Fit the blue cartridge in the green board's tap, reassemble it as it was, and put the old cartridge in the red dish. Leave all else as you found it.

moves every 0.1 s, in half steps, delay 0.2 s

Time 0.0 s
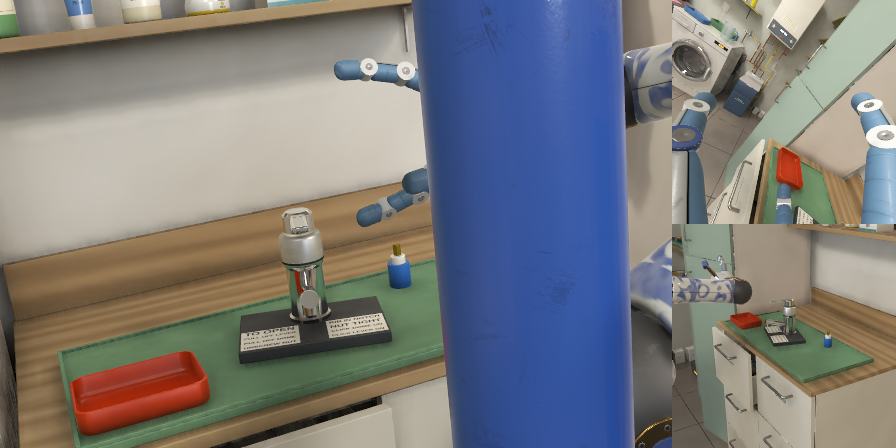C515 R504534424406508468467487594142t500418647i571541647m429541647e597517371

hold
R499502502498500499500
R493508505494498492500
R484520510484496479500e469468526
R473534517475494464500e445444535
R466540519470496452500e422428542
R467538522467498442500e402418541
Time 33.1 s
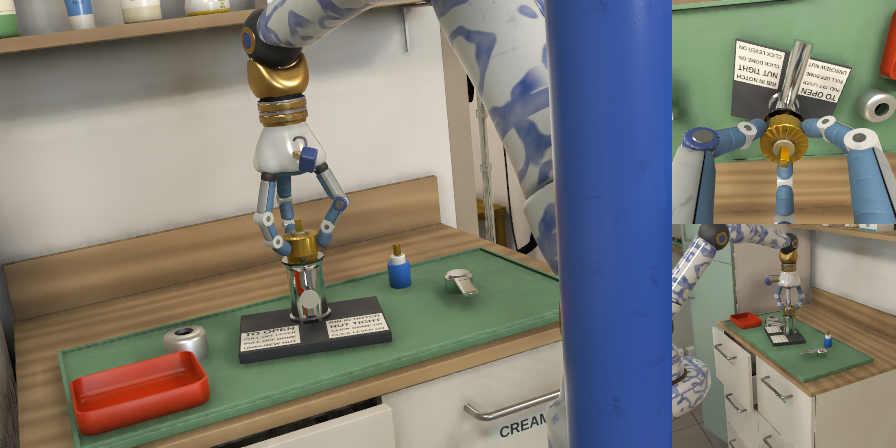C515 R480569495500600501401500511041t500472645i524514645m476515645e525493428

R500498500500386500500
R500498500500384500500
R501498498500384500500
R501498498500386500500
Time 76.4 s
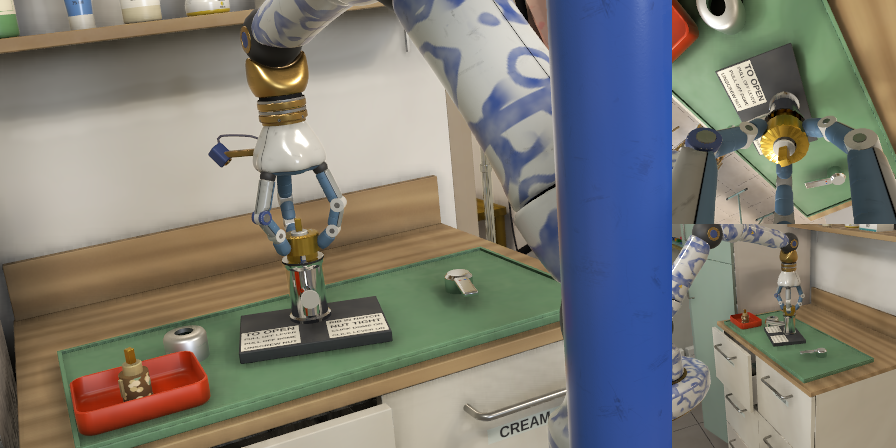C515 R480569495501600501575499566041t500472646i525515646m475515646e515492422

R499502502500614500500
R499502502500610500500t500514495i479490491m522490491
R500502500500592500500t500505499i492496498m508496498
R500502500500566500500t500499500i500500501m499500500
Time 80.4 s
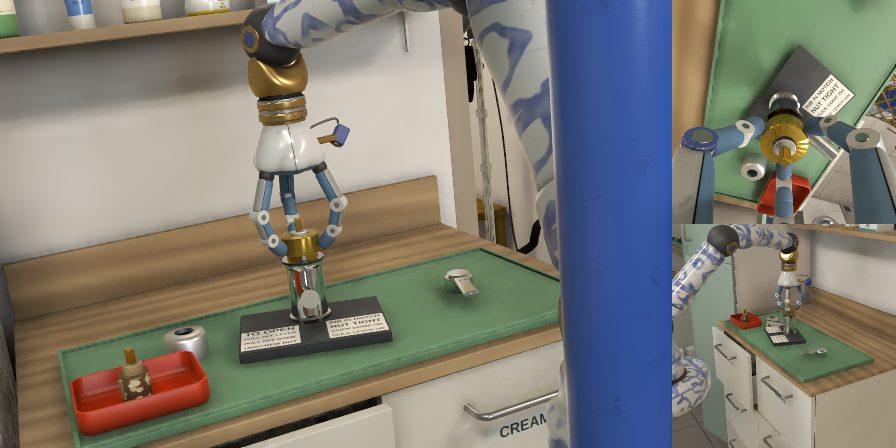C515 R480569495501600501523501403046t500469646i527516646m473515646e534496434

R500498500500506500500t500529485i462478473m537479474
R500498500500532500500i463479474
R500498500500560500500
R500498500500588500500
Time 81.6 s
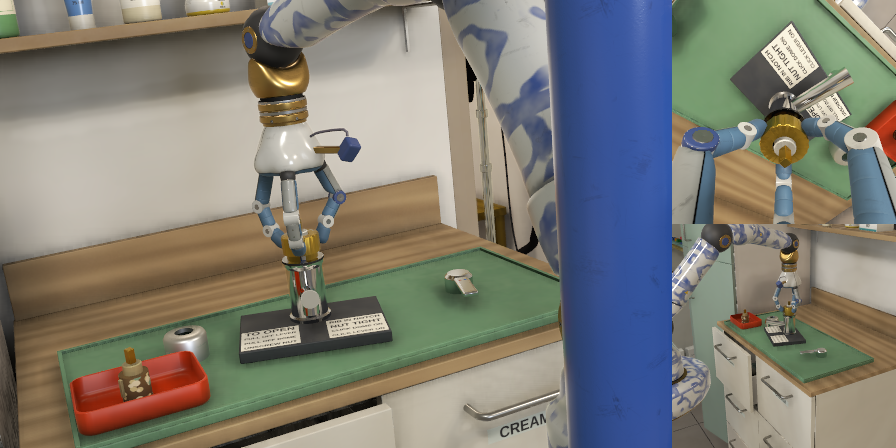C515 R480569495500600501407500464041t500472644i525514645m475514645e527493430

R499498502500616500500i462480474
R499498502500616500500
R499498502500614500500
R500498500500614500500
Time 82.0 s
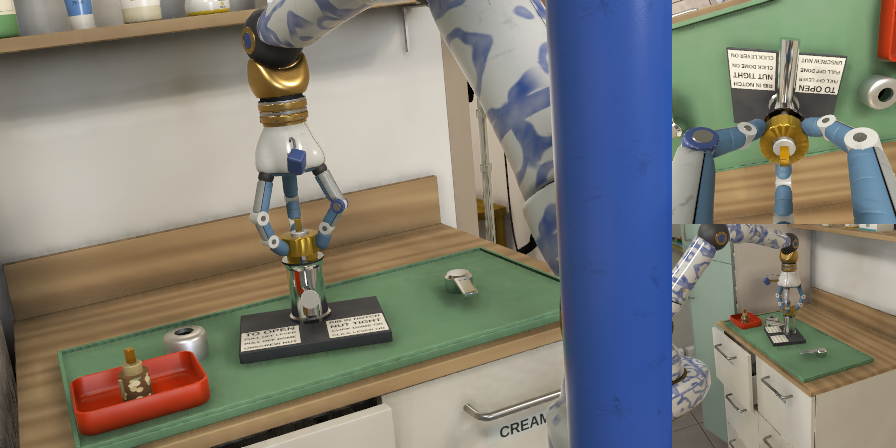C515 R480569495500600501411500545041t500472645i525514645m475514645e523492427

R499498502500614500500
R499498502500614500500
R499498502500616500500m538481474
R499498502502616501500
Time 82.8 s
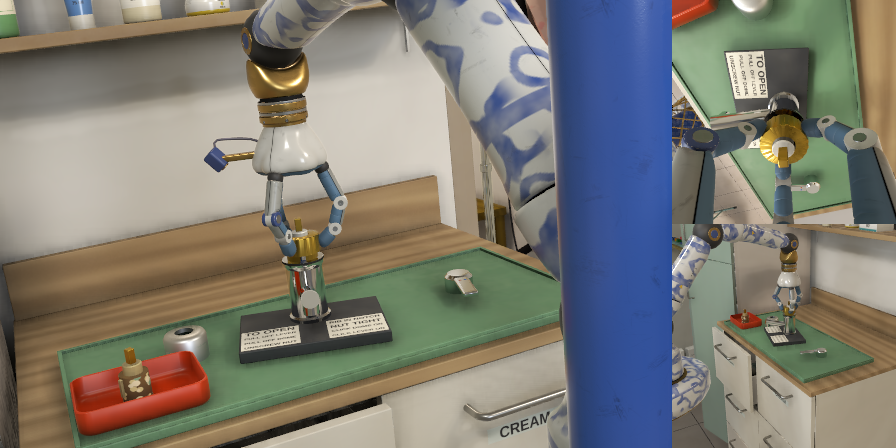C515 R480569495500600501554499584041t500472645i525514645m475514645e516492423

R499498502500614500500
R499498502500614500500
R499498502500612500500t500522490i470484483m530484483
R499498502500600500500t500508497i489494496m511494496
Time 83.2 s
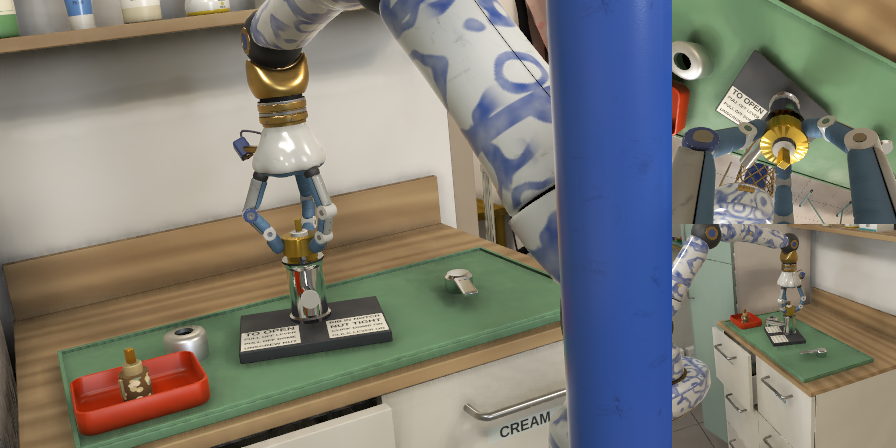C515 R480569495501600501599499516041t500472644i525514645m475514645e512493421

R499498502500578500500t500499500i500500501m500500501
R500500500500540500500t500498500i501500500m499500500
R500500500500506500500t500498500i501500500m499500500
R500502500502472501500t500498500i501500499m499500499
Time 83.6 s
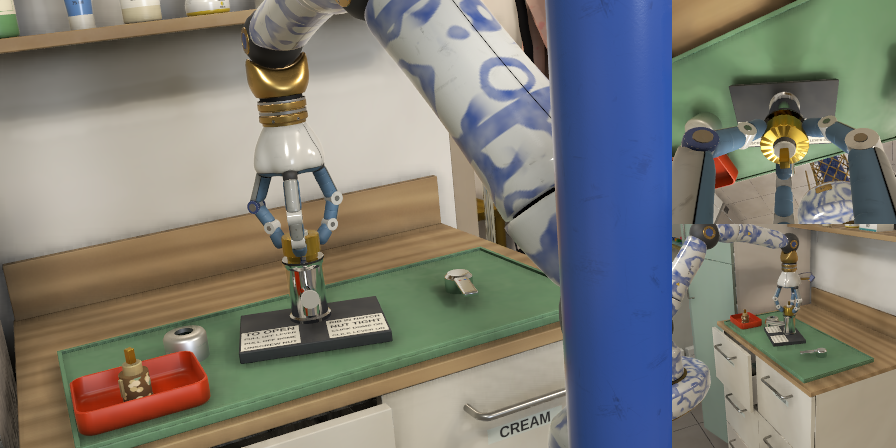C515 R480569495500600501585500448043t500471645i526515646m474515646e509494420

R500502500502444501500t500496500i503502499m497501499
R500500500500416500500t500497500
R500500500501396498500t500499500m498502500
R500500500500388500500t500498501i503501501m498502501
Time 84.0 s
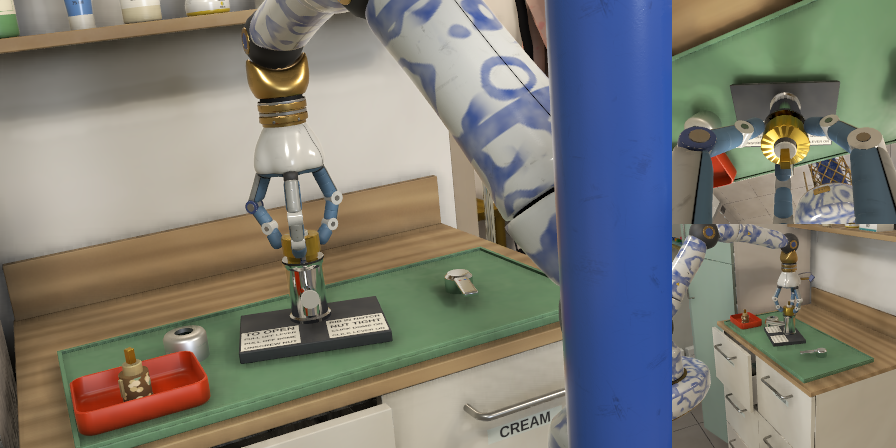C515 R480570495500600501592501461048t500468645i528516645m471515645e510493420

R501498498500386500500t500497501m498502501e525496513
R502500501500386500500i502501501m498502501
R500500500500386500500t500497501i502501501
R500500500500384500500
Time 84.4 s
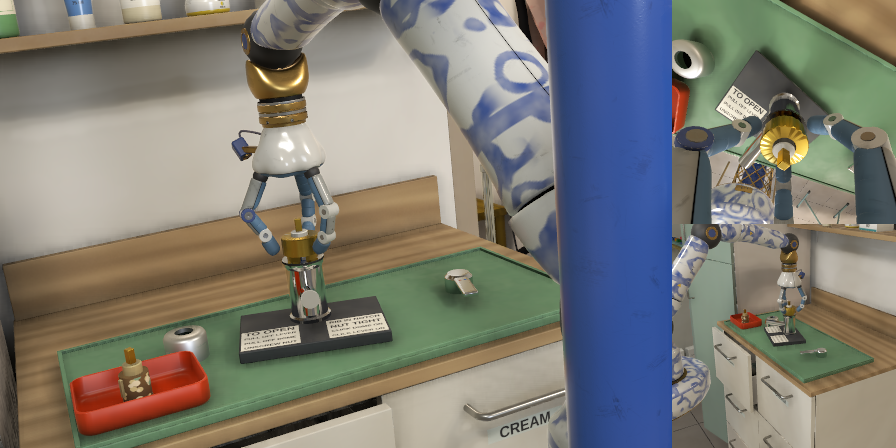C515 R480570495500600501592499538055t500465646i531518646m469517646e514493422

R501498498500384500500
R501498498500386500500
R500500500500386500500
R500500500500386500500m499500500
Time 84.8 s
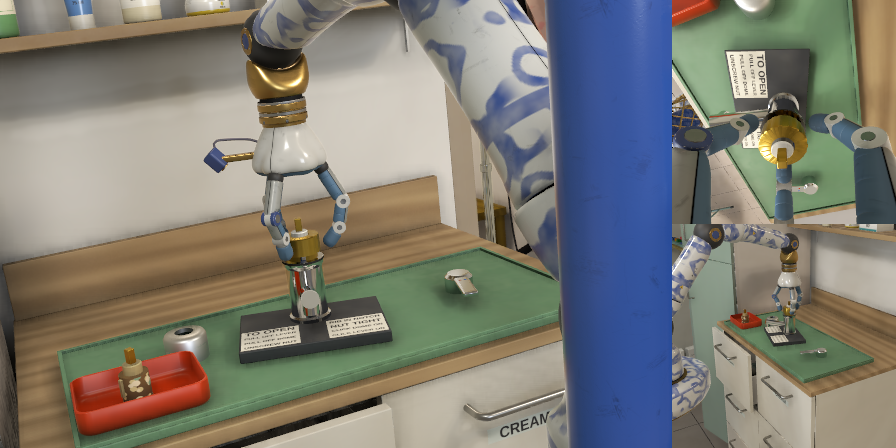C515 R480570495500600501533499594059t500462646i533519647m468518646e518492424

R500500500500386500500
R500500500500386500500
R502500501500386500500
R502500501500386500500
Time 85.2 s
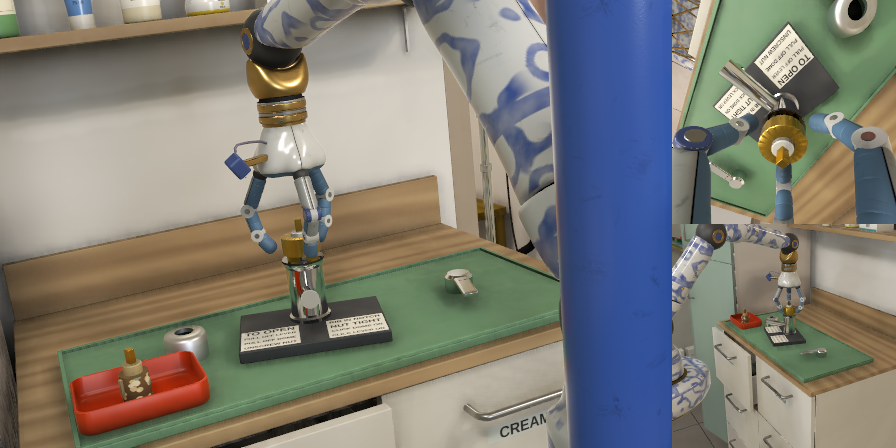C515 R480570495500600501453499588059t500462646i533519647m468518646e521492426

R500498500500386500500
R498498499500384500500
R500500500500386500500
R500500500500386500500
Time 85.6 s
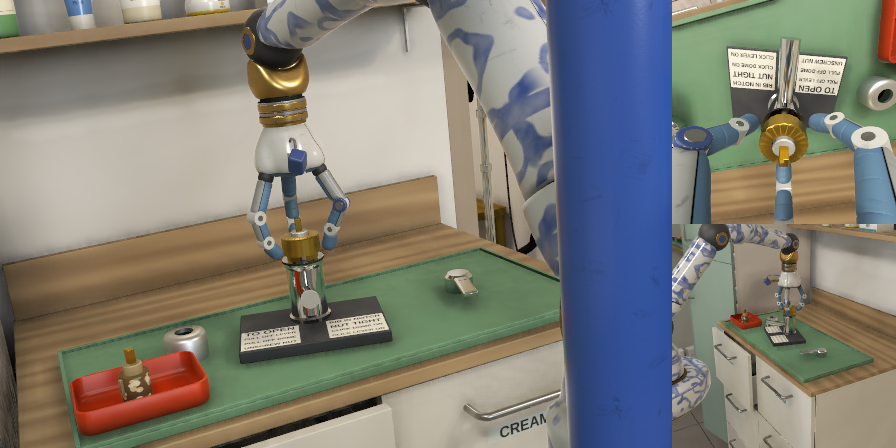C515 R480570495500600501403500524059t500462646i533519647m467518646e525493428

R500500500502386501500
R501500498502384501500
R501500498500384500500
R500500500501386498500
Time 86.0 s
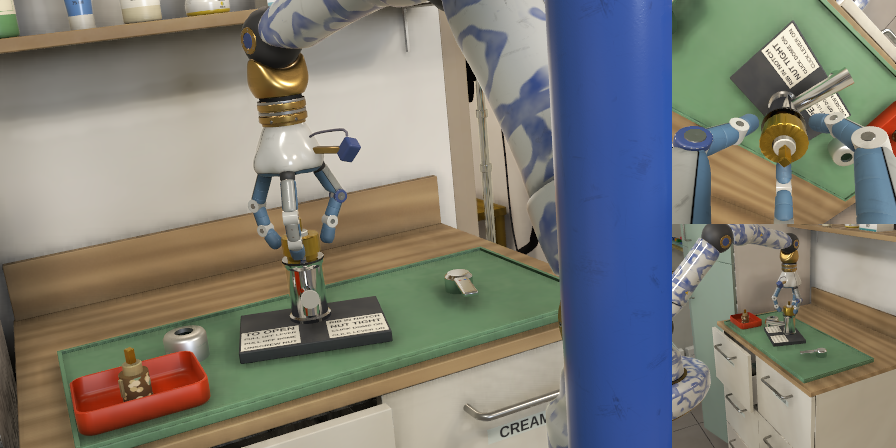C515 R480570495500600501417501444059t500462646i533519647m467518646e528494430

R500498500501390498500t500502500i497499500m502499500
R501498498500406500500t500503500i495498499m504498500
R500500500500428500500t500511498i486492496m513493497
R500500500500454500500t500504500i497498500m503499500
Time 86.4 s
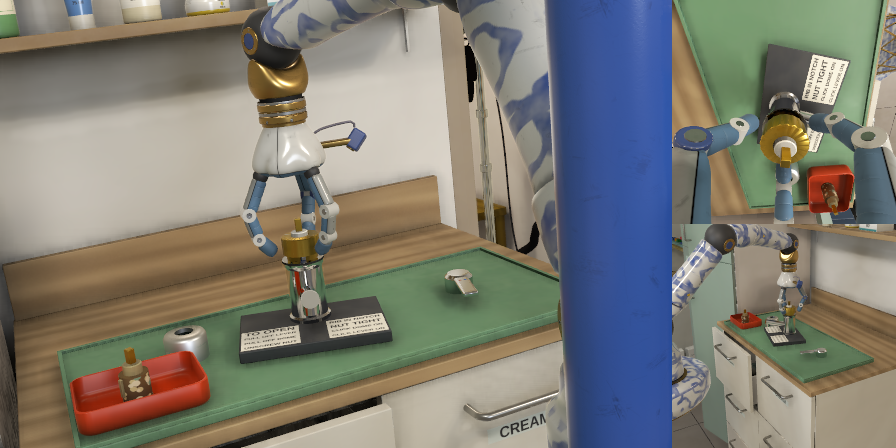C515 R480569495501600501485501401059t500463646i533519647m467518646e532495433

R500500500500478500500t500504501i497498501m503498501
Rt500503499i495497499m505498499
Rt500518493i478487490m522488490
Rt500529485i465479477m535480477
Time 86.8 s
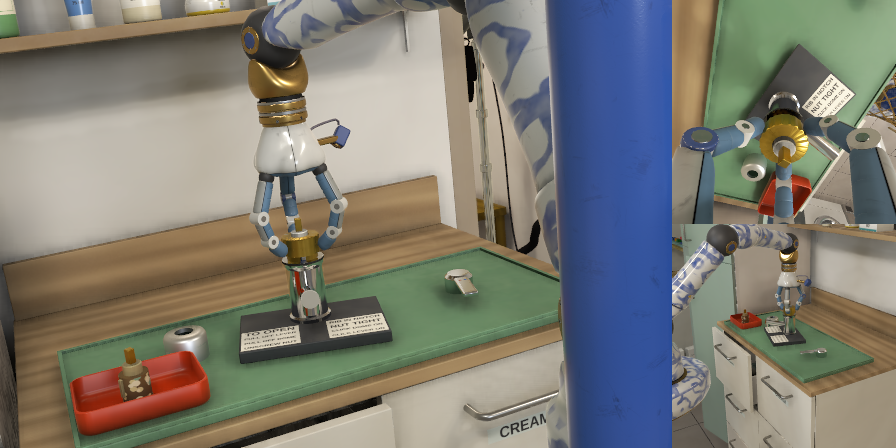C515 R480569495500600501522501402047t500469646i527516646m473515646e533496434

Rt500530485i463479475m537479475
R500498500500504500500t500528486i464480476m535480477
R500498500500530500500
R500498500500560500500t500527487i465480477
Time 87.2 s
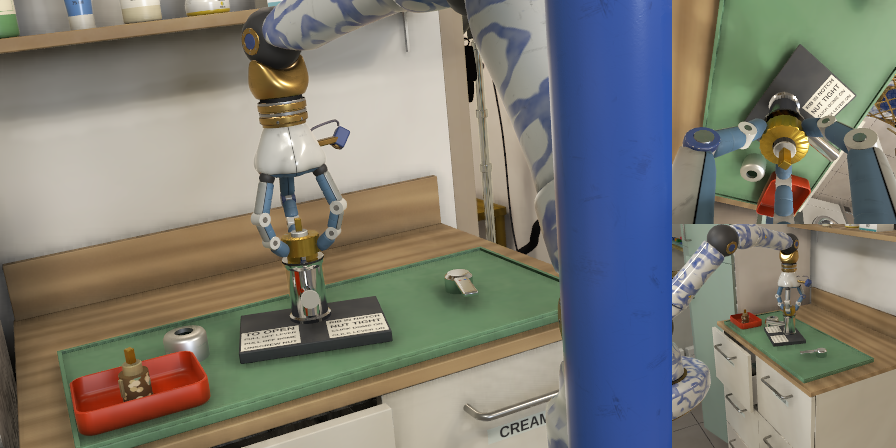C515 R480570495500600501522501403041t500472645i525514645m475514645e533496434

R500498500500588500500
R500498500500606500500
R500498500500614500500
R500498500500614500500m534481478
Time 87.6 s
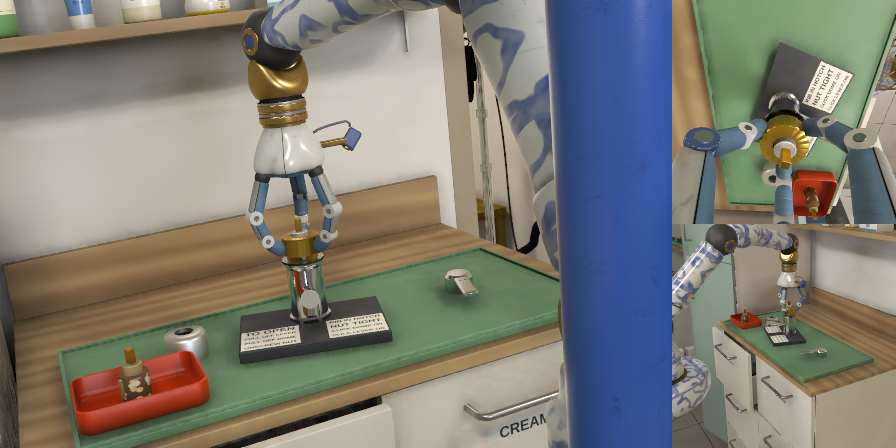C515 R480570495501600501484501401041t500472645i525514645m475514645e531495433

R500498500500614500500
R500498500500616500500
R500498500500616500500
R498496499500614500500
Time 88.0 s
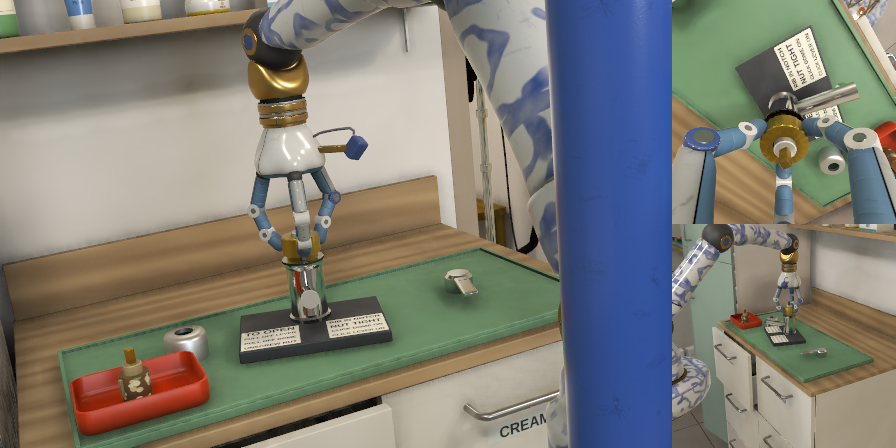C515 R480570495501600501416501445041t500472645i525514645m475514645e528494430

R498496499500614500500e489496491
R500498500500616500500t500526487i465482477
R500498500500614500500
R499496502500614500500
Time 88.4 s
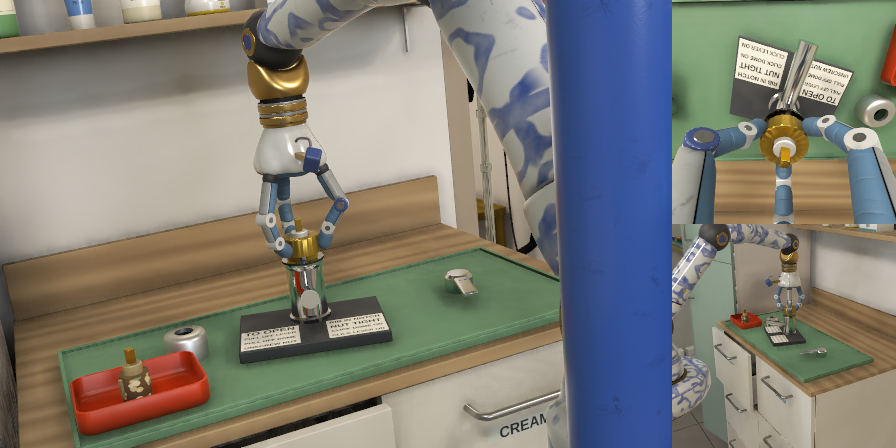C515 R480570495501600501403500526041t500472645i525514645m475514645e524493428

R499496502500614500500
R499496502500614500500
R499496502502614501500
R500496500502616501500
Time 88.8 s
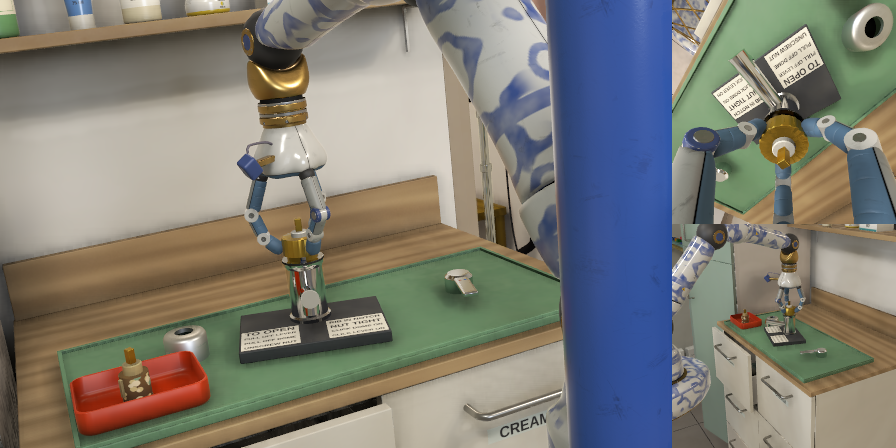C515 R480570495501600500454500589041t500472645i525514645m475513645e521492426

R500496500500616500500
R499496502500616500500
R499496502500614500500
R499496502500614500500t500527487i465481477m536482477
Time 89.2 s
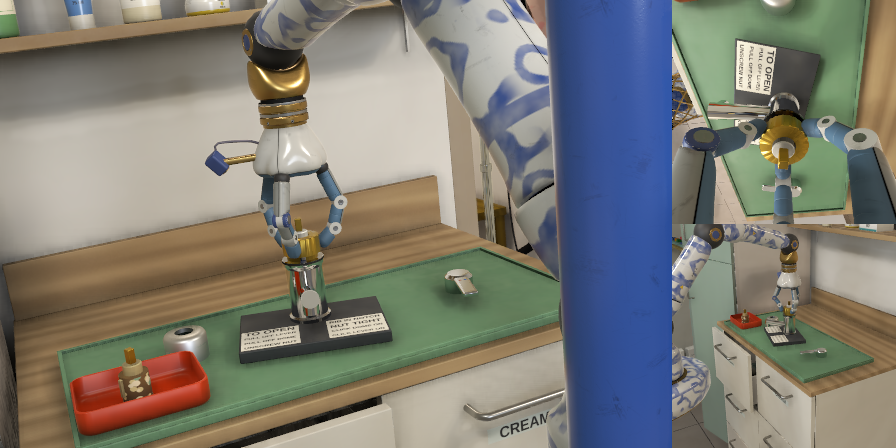C515 R480570495500600501535499594041t500472645i525515645m475513645e517492424

R499496502500614500500
R500496500500614500500
R500496500502614501500
R500496500500612500500t500520491i473485485m528485485
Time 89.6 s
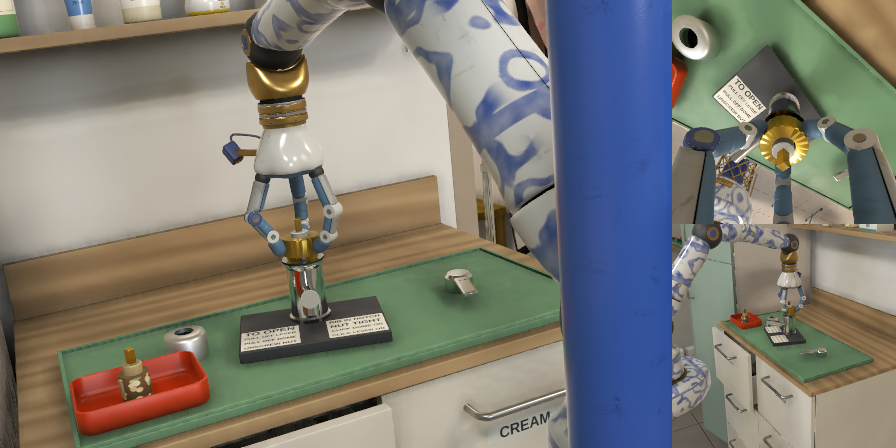C515 R480570495501600500593499537041t500472645i524515645m474514645e513493422

R500496500500600500500t500507498i490494497m510494497
R499496502500580500500t500499500i500501500m499500500
R500498500500542500500t500499500i501500500m499500500
R500500500500506500500t500498500i501500500m499500500
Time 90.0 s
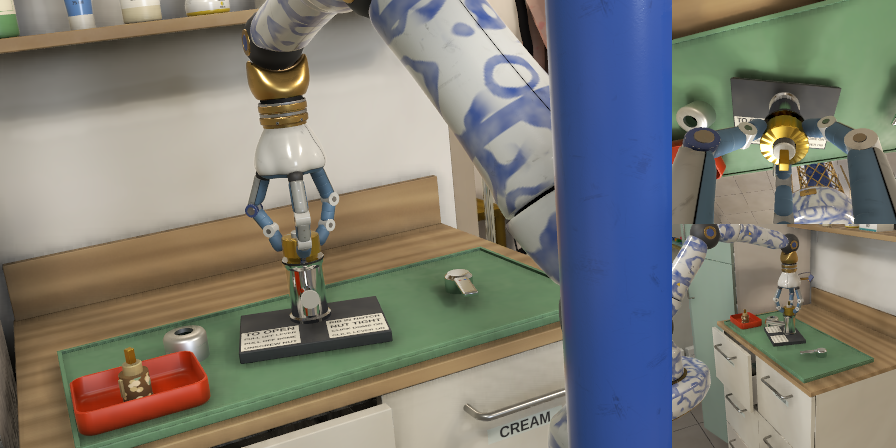C515 R480570495500600501591500459042t500472645i525515646m474514646e510493420

R500500500500470500500t500498500i501500500m499500500
R500500500500444500500t500494500i504502500m496502500
R500500500500416500500i506503500m495504500
R500500500500396500500t500495501m495504500
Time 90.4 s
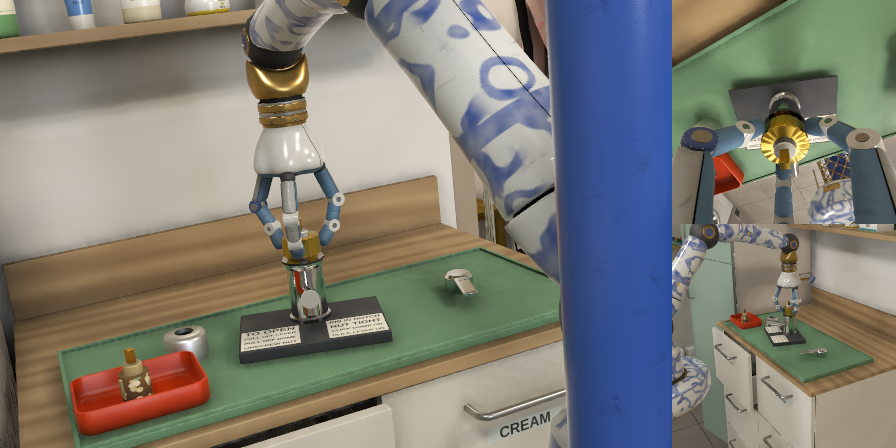C515 R480570495500600501587500450047t500469645i527517646m472515646e509493420

R501500498500388500500t500497501i503501500m497502500
R501500498502386501500m499501500
R500500500502384501500
R502500501501384498500
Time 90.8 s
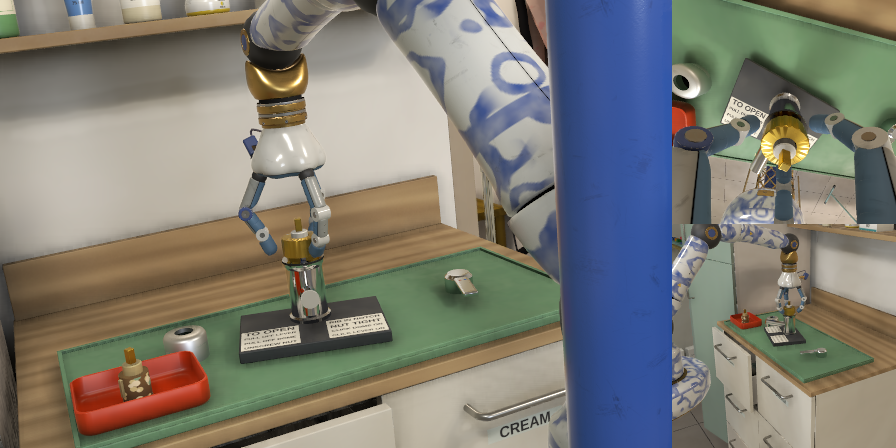C515 R480570495501600501598499518059t500463646i533519646m467519646e512493421

R502498501501386498500
R500498500500386500500
R500500500500386500500
R500500500500384500500
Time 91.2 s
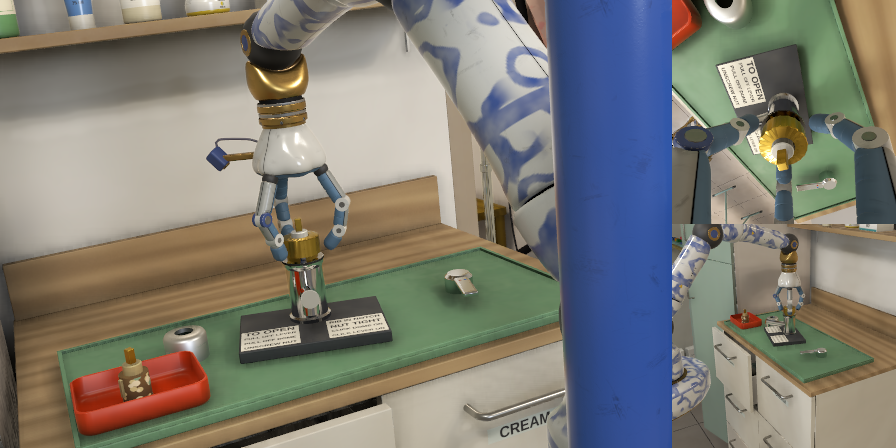C515 R480570495501600501553498585059t500463646i533519646m467519646e516492423

R500500500500384500500
R500498500500386500500
R500500500500386500500
R501500498500386500500
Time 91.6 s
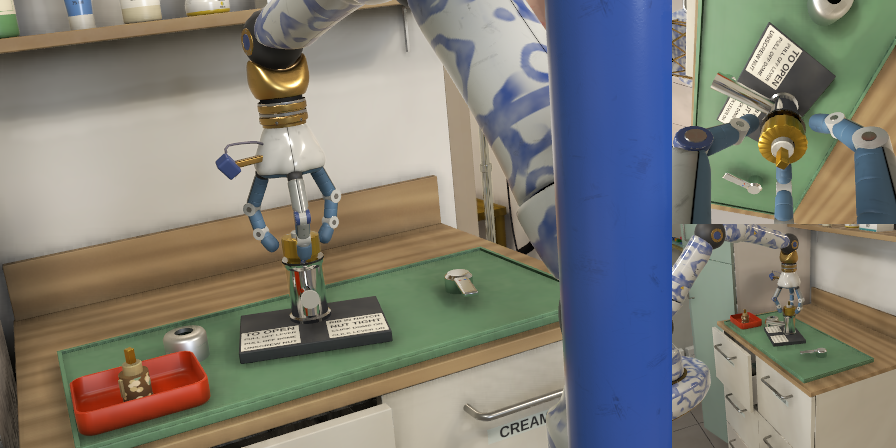C515 R480570495500600501472499596059t500463646i533519646m467519646e520492425

R501500498501386498500
R500500500501386498500
R500500500500384500500e522506518
R500500500500384500500
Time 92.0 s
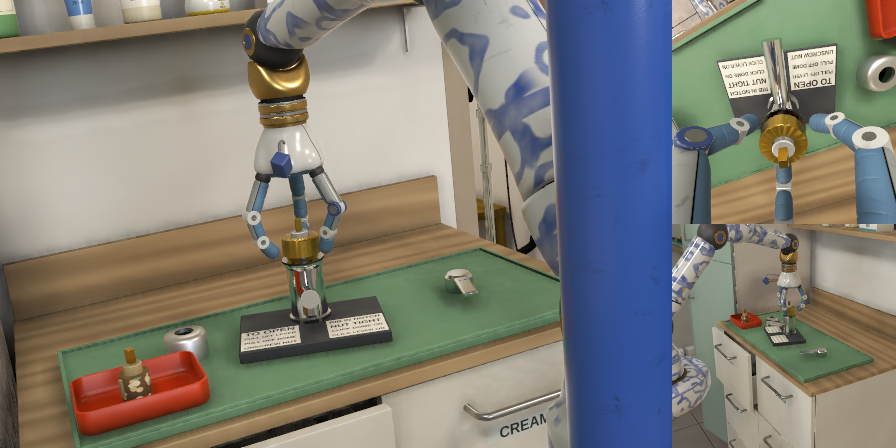C515 R480570495500600501410500544059t500463646i533519646m467519646e523492427

R502498501500386500500
R500498500501386498500
R500500500501386498500
R501500498500386500500
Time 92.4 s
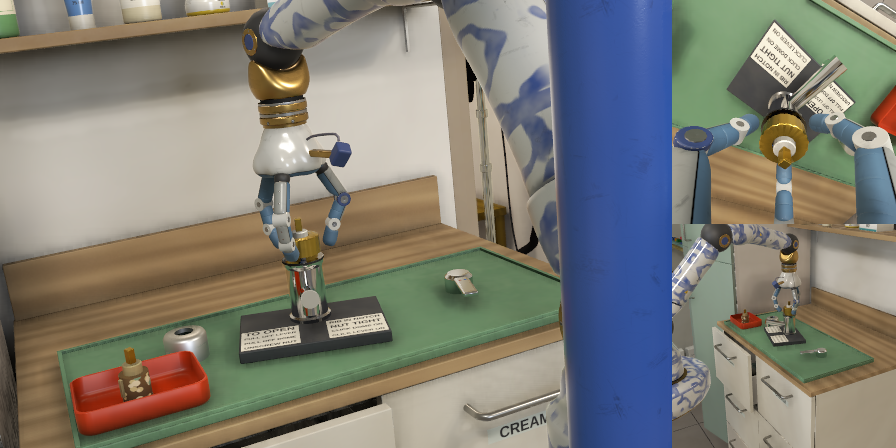C515 R480570495500600501407500462059t500463646i533519646m467519646e528493430

R501500498500386500500
R500500500500388500500t500503500i498499500m502499500
R500500500500404500500i496498500m503498500
R500500500500426500500t500511497i487492496m513492496
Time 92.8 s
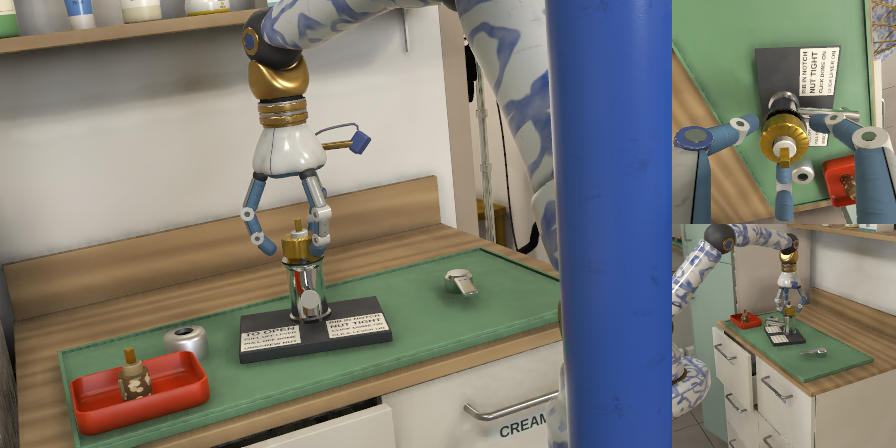C515 R480570495500600501465501406059t500463646i533519646m467519646e531495432

R500498500500456500500t500503500i497498500m503498500
Rt500504501i497498501m504498501
R500498500500516500500t500505499i493496498m507497499
R500500500500544500500t500519493i476486489m524487489
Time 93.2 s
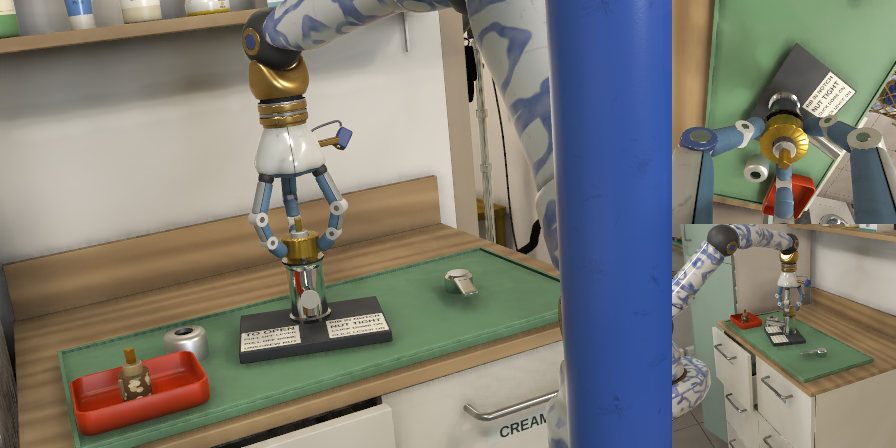C515 R480570495500600501519501402045t500469645i527516645m473515645e533496434

R500500500500576500500t500530484i463479475m536479475
R500500500500598500500t500531483i461478473m537478473
R500498500500608500500i462479473
R500498500500610500500m536479475
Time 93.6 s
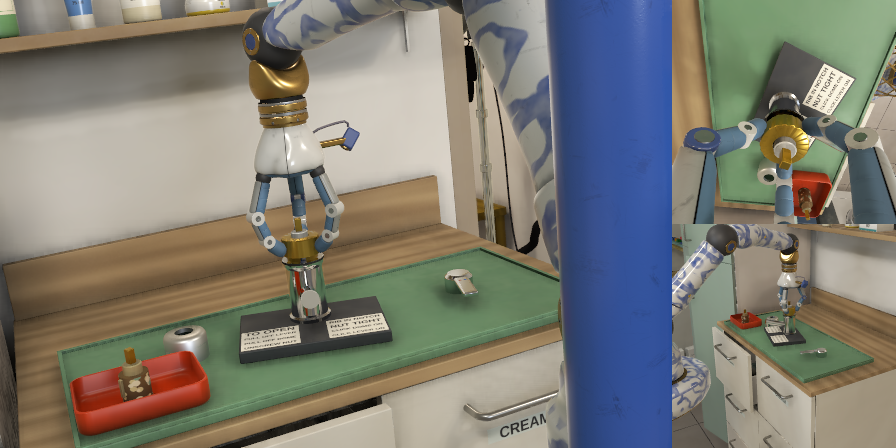C515 R480570495500600501491501400041t500472645i526514645m475515645e532495433

R498498499500610500500t500529485
R498498499500610500500
R498498499500612500500
R498498499500612500500
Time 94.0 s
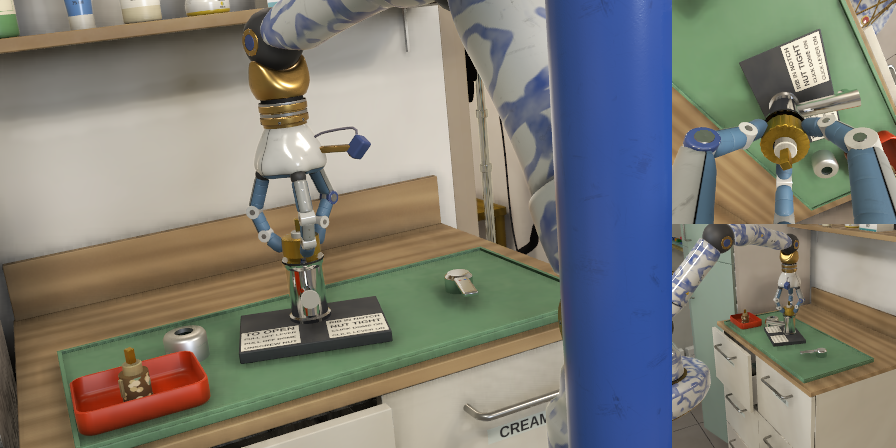C515 R480570495500600501423501437041t500472645i525514645m475514645e528494431

R498498499500610500500
R497498500500606500500
R499498502500588500500
R497498500500564500500
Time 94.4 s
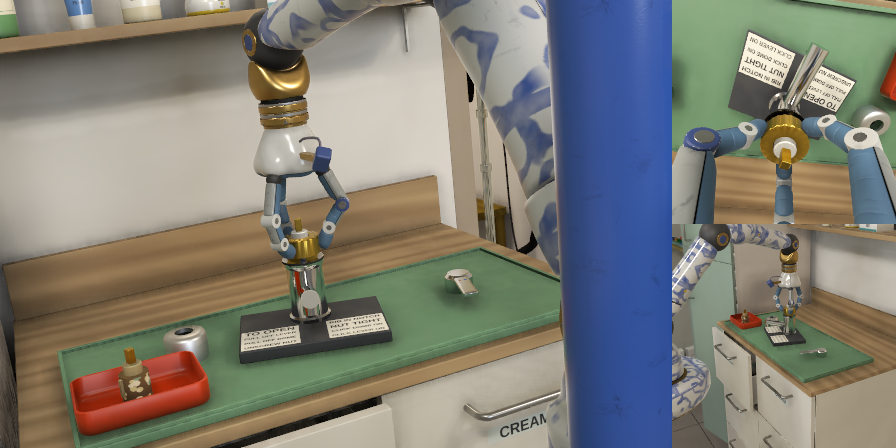C515 R480570495500600501401500513041t500472645i525514645m475514645e525493428

R497498500500536500500i462480474m536479475
hold
hold
hold
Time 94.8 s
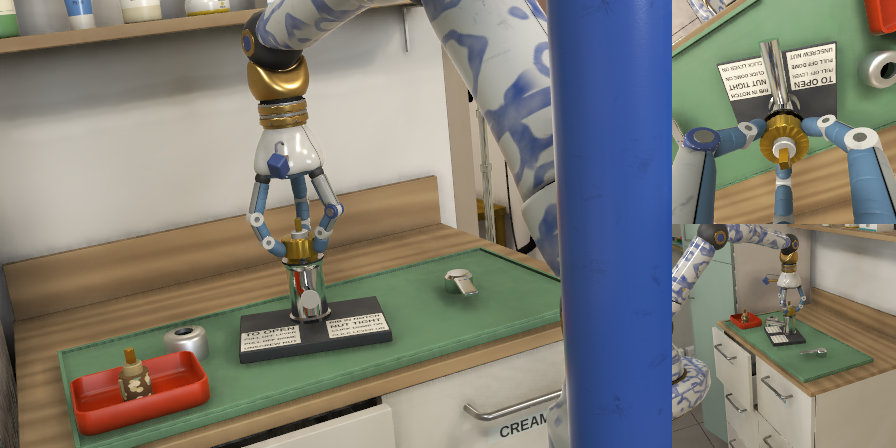C515 R480570495501600501419500558041t500472645i525514645m475514645e523492427

R499498502500520500500
R499498502500548500500
R499498502500576500500
R499498502500598500500
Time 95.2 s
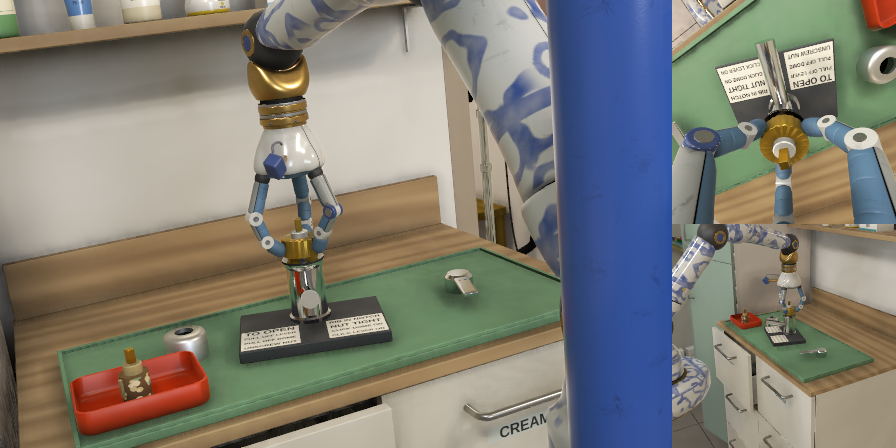C515 R480570495501600501423500563041t500472645i525514645m475514645e522492427

R499498502500610500500
R499498502500612500500
R499498502502612501500
R499498502500614500500
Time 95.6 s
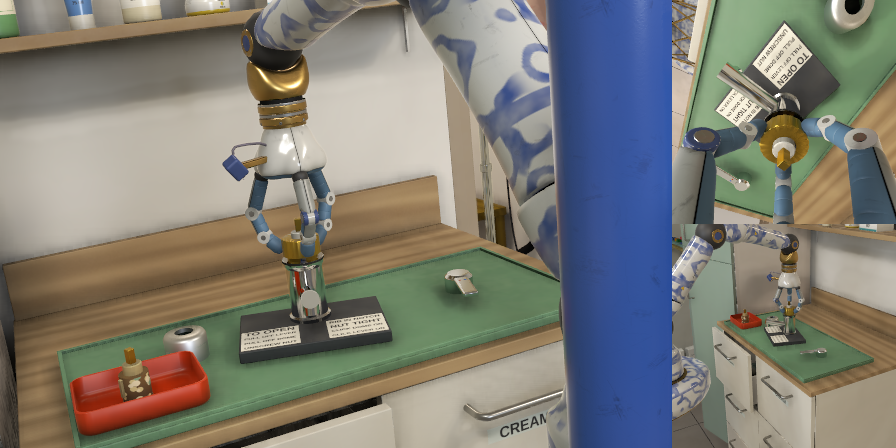C515 R480570495501600500477500597041t500472645i525514645m475514645e519492425

R499496502500614500500
R499498502500612500500
R499498502500612500500i461482474
R499496502500614500500
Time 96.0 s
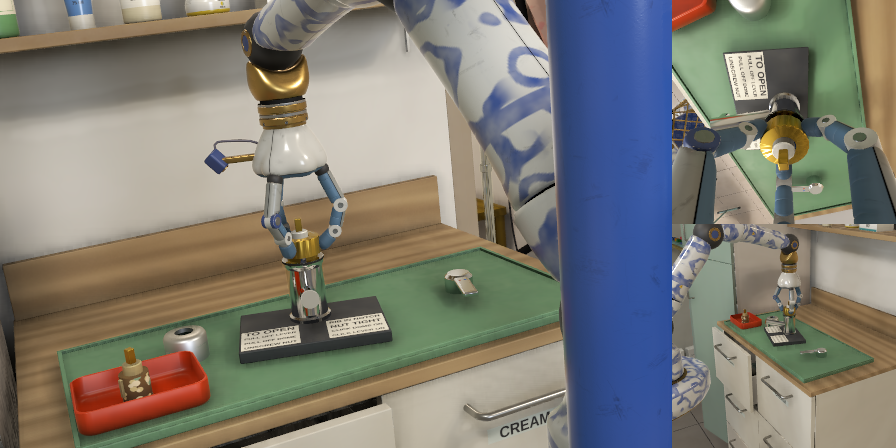C515 R480570495501600500556499583041t500472645i525513645m475515645e516492423

R499496504501616498500i458486474m532474475e489502494
R500498503501612498500i455489473m529470475
R502496501500592500500i455494474m526464475
R501496498500572500500i456500475m523459474
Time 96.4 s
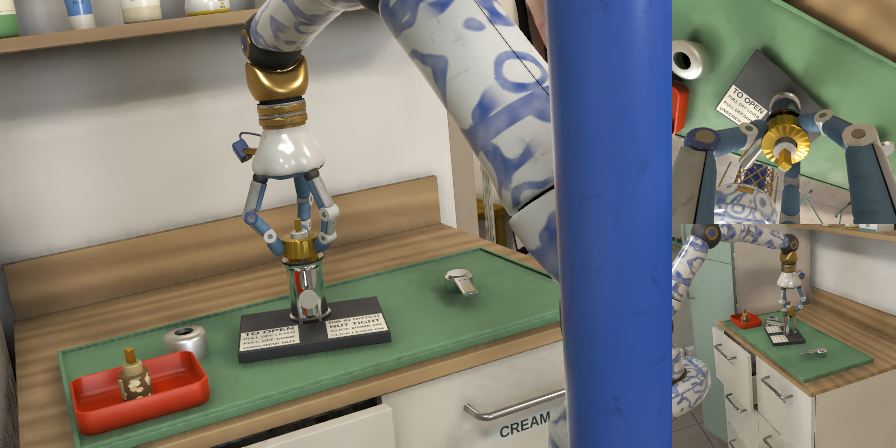C515 R479570495501600501599499517041t500473645i529506645m483524644e513493421

R501498496500554500500i459505478m520454475
R501500496500546500500t501525486i461509480m517451475
R498500496500542500500t501523488i464514483m513447476
R499498494501538498500t501520490i466518486m511447479
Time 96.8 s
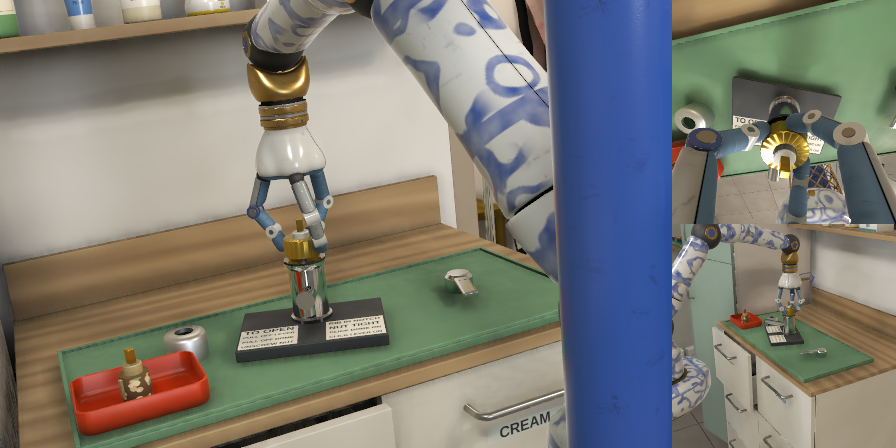C515 R480571496500600501593500464038t500476644i523498642m488531642e511493421

R497498495501526498500t501519491i468519488m509448481
R497498495500512500500t501518491i470520489m508449482
Rt501518492i471520490m507450483
Rt501517492i472520490m507450484
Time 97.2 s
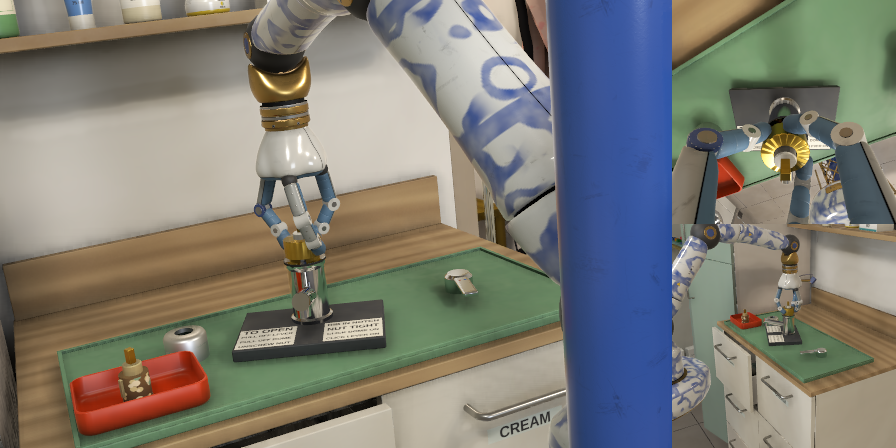C515 R480571496501600501583500443036t500477643i521496641m489533642e509494420

Rt501516492m506451484
Rt501516492m506451485
Rt501516493i473520491m506452486
R498498496500500500500t501510496i482511495m511466490
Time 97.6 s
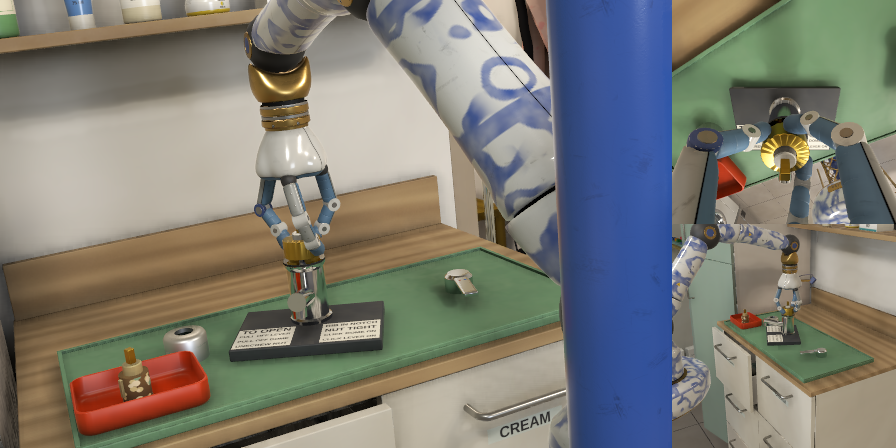C515 R480571495500600501582500443037t500477643i521497642m489533642e509494420

R498496493500490500500t500502499i496502499m503494499
R500494490500482500500t500499500i501500500m500501500
R502494488500478500500t500499500i501500500m500501500
R502494488500480500500t500499500i500501500m499501500
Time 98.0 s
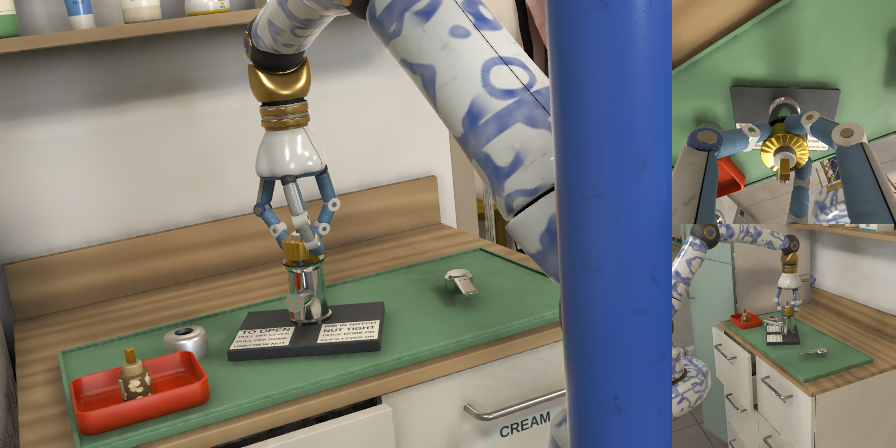C515 R480571495500600500584500445038t500476644i521497642m487533642e510493420

R502496491500486500500t500499499i500502499m498501499
R501498493t500494500i507508501m491499502
Rt500488501i512515502m486495503
Rt500486502i512523503m485490504
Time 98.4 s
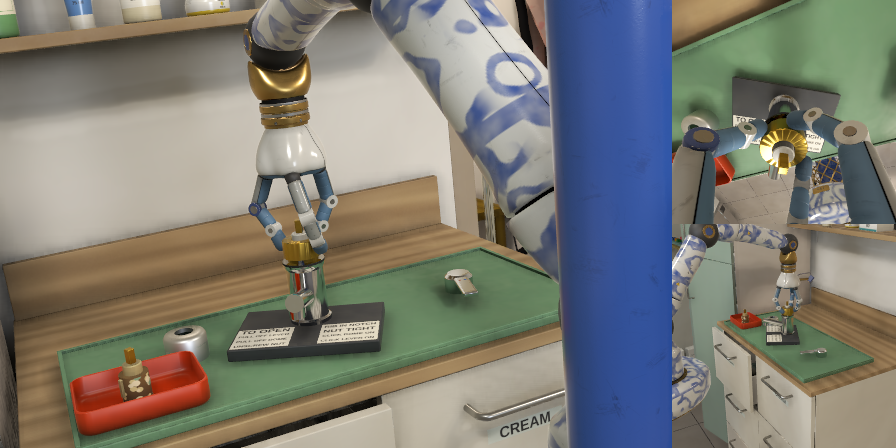C515 R480570494500600501590500456044t500472645i526497643m486534642e511492419

Rt500492502i507517503m489492503
Rt500499501i501509502m493493501
R500492500t500499501i501504501m492497501
R500472500t500499500i500502500m494498500
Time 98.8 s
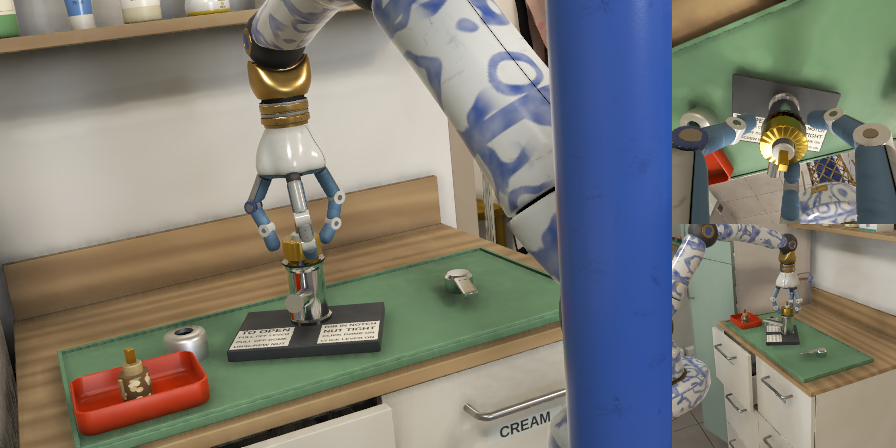C515 R480570493500600501590500457064t500459646i536517646m471525646e511492419

R498448499500498500500t500498500m495499500
R487428497500494500500
R466430491500484500500t500501500i499499500m501498500
R434466480500468500500t500505499i494497499m506496499
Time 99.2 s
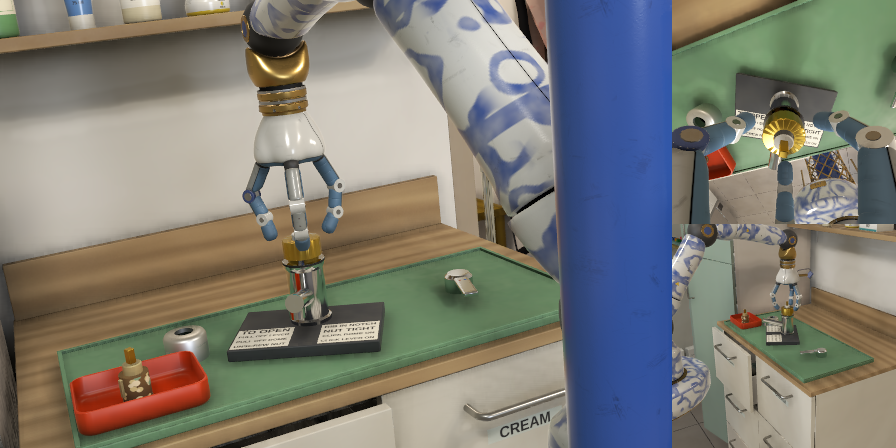C515 R480564493500600501590500457068t500458647i537521646m464522647e512491418

R408504474500456500500t500501500i499499500m501499500
R399528472498450499500
R401540473500450500500
R408554474500450500500
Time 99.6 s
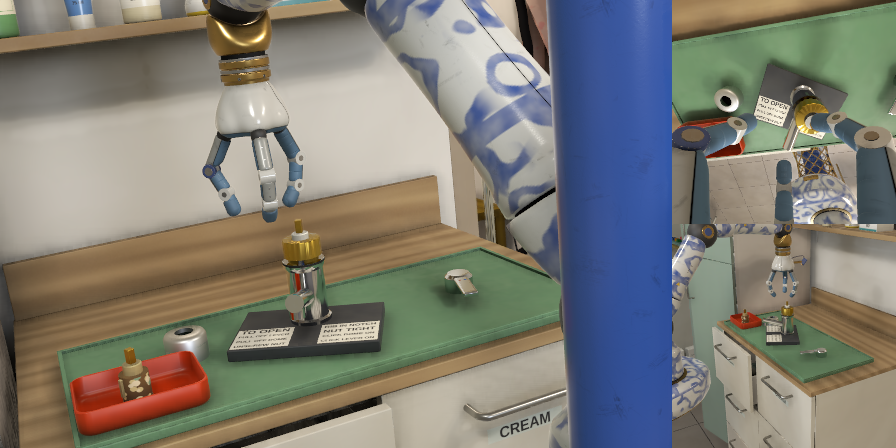C515 R468556490500600501597500476062t500461646i534519646m467519646e508493418

R421566477500452500500
R434580482499456502500
R453584488500462503500
R472574493500472503500
